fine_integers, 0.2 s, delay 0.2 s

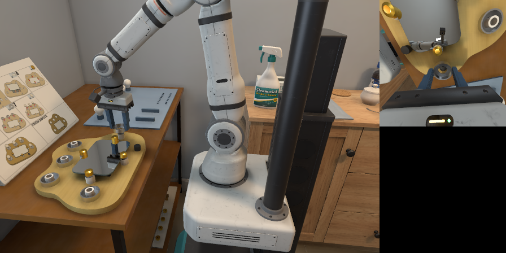R 429 -53 852, -1 -7 -100, 99 -15 0, 47. Base. Camera 81 702 1261, 12 -88 -46, -99 -13 0
42889,-5295,85244,23441,20251,-809,4675,0,0,0

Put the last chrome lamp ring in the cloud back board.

42947,-5350,84543,23474,20288,-800,3676,17,3,-1
